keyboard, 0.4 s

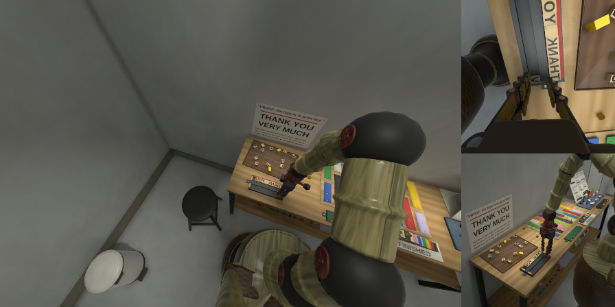R 306 886 314, 0 100 1, 43 -1 90, 33. Base. Camera 956, 0 84 55, 100 0 0

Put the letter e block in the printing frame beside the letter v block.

> a12 r2 w75 e41
